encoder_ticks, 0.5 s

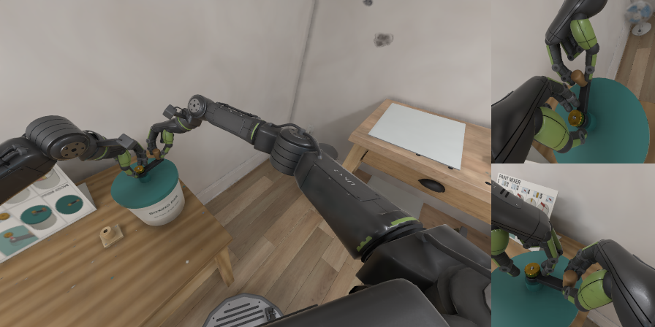R joints 81 0 -75 44 109 -52 -8, 591 157 233, -30 45 -84, 68 72 14, 15, tips 15 32 124, 24 62 125, 6 61 124, -10 43 56, -22 41 51. L joints 77 53 -70 107 62 -73 40, 536 211 230, 0 -1 -100, -97 22 0, 36, tips 16 -22 124, 24 -72 125, 7 -72 125, -10 -40 66, -21 -39 59. Torso joints 471. Base. Camera 103 -18 622, 68 -18 -72, -25 -97 0
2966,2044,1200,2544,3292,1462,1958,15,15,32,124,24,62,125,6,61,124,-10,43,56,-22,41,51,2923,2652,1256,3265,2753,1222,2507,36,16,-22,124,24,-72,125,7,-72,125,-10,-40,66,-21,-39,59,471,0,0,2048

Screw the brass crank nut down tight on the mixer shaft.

2967,2044,1200,2545,3292,1462,1961,0,19,61,111,21,46,118,5,48,119,-11,43,55,-21,41,52,2924,2587,1254,3287,2620,1040,2808,36,16,-21,124,24,-72,125,6,-71,125,-10,-40,66,-21,-39,58,470,0,0,2048
